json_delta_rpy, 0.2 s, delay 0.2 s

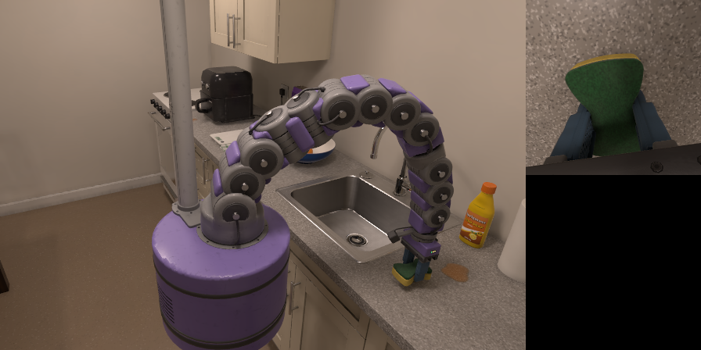R 499 -234 950, 0 0 -100, 23 97 0, 41. Base. Camera -330 -684 1674, 49 74 -45, 84 -54 2

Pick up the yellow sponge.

{"arm": {"grip": 0.45}}
